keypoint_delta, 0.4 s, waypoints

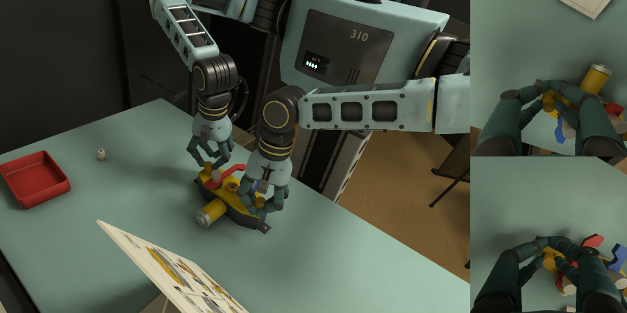R -6 448 547, 3 100 8, 96 -1 -29, 0, tips 19 -6 128, 19 5 127, -19 16 131, -19 -15 131. L 103 449 409, -3 100 -8, -96 -1 29, 0, tips 19 8 128, 19 -3 127, -19 -15 131, -19 16 131. Base. Camera 524, 7 62 78, 99 -12 0

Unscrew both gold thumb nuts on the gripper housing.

R493499498478501470479501521t500494502i500507502m500495498r500504498 L508500502520499480521499531t500505502i500494502m500508497r500492497
